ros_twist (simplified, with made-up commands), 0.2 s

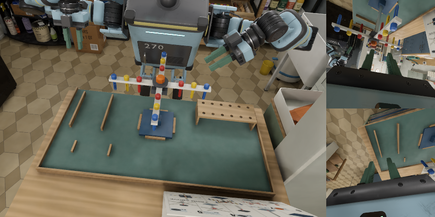R 346 -336 1131, 27 0 -96, 1 100 0, 33. L 450 167 1188, 25 -78 -57, 95 30 0, 33. Base. Camera 1061 30 1630, -66 -1 -75, -8 99 7

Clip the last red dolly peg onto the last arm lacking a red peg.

right_twist: {linear: {x: 0.000, y: 0.000, z: 0.000}, angular: {x: 0.00, y: 0.00, z: 0.00}}
right_gripper: {position: 0.033}
left_twist: {linear: {x: -0.144, y: 0.138, z: 0.001}, angular: {x: 0.01, y: -0.01, z: 0.35}}
left_gripper: {position: 0.033}
cmd_vel: {linear: {x: 0.000, y: 0.000}, angular: {z: 0.00}}
